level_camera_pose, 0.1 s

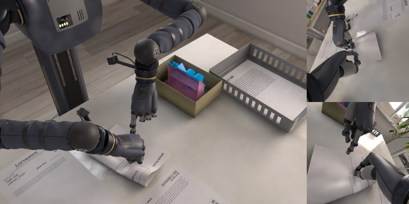R -78 748 502, 5 100 2, 91 -6 42, 0, tips 15 41 126, 17 51 125, 7 45 63, -10 43 56, -22 42 51. L -55 713 633, 3 98 17, 15 -17 97, 0, tips 32 -78 95, 29 -110 122, 5 -40 64, -10 -38 59, -22 -37 55. Camera 764, -2 71 70, 100 2 0
R480687376505600502591494542000t500500500i500500500m500500500r500500500l500500500 L486678408503598517515483597000t500500500i500500500m500500500r500500500l500500500

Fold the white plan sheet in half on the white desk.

R480688375505600502591495542000t501512496i502489496m500500501 L486683408i499500499r500500499
